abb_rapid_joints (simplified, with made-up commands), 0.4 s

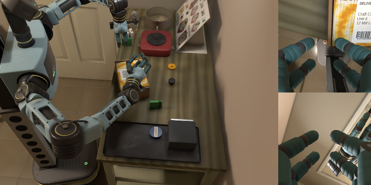R joints 119 62 -129 115 -132 -27 109, 514 -68 263, 39 92 2, -82 35 -45, 16, tips 18 -16 131, 19 16 131, -19 16 131, -19 -16 131. L joints 102 40 -81 102 -79 103 -26, 455 136 201, 3 0 -100, 1 -100 0, 27, tips 19 22 131, 19 -22 131, -19 -22 131, -19 22 131. Torso joints 645. Base. Camera 361 -872 1040, 11 62 -78, 98 -18 0
T_ROB_R: MoveAbsJ [118.6,61.8,-129.0,115.1,-131.8,-26.7,108.6], v10, fine, tool0;
T_ROB_R: g_MoveTo 15.6;
T_ROB_R: Set_thumb [18.3,-15.8,130.9];
T_ROB_R: Set_index [18.6,16.0,131.3];
T_ROB_R: Set_middle [-18.6,15.5,131.1];
T_ROB_R: Set_ring [-18.6,-15.9,131.2];
T_ROB_L: MoveAbsJ [101.6,39.6,-81.0,101.6,-79.1,103.1,-25.5], v10, fine, tool0;
T_ROB_L: g_MoveTo 27.1;
T_ROB_L: Set_thumb [18.8,21.6,131.3];
T_ROB_L: Set_index [18.6,-21.7,131.1];
T_ROB_L: Set_middle [-18.6,-21.8,130.9];
T_ROB_L: Set_ring [-18.6,22.0,130.6];
Set_torso [644.6];
Set_base [0.0,0.0,0.0];

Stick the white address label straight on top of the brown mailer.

T_ROB_R: MoveAbsJ [118.7,61.8,-129.0,115.1,-131.8,-26.6,108.7], v10, fine, tool0;
T_ROB_R: g_MoveTo 15.7;
T_ROB_R: Set_thumb [18.3,-16.0,130.5];
T_ROB_R: Set_index [18.6,16.5,131.3];
T_ROB_R: Set_middle [-18.6,15.7,130.6];
T_ROB_R: Set_ring [-18.6,-15.7,130.9];
T_ROB_L: MoveAbsJ [105.3,44.1,-82.8,100.9,-76.8,104.4,-30.3], v100, fine, tool0;
T_ROB_L: Set_thumb [18.8,22.2,131.8];
T_ROB_L: Set_index [18.6,-22.4,131.6];
T_ROB_L: Set_middle [-18.6,-21.7,131.3];
T_ROB_L: Set_ring [-18.6,22.1,130.5];
Set_base [-0.1,0.0,0.0];
